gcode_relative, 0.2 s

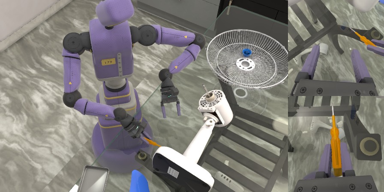R 424 98 15, 46 61 -65, 79 -61 0, 15. L 365 222 102, 81 0 -58, 0 -100 0, 56. Camera 1139 -38 1259, -61 11 -78, 18 98 -1

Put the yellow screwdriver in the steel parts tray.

T1 G91 G1 X0.3 Y0.6 Z-0.8 A0.0 B0.0 C0.0 S0.4
T2 G91 G1 X-0.3 Y-0.2 Z0.2
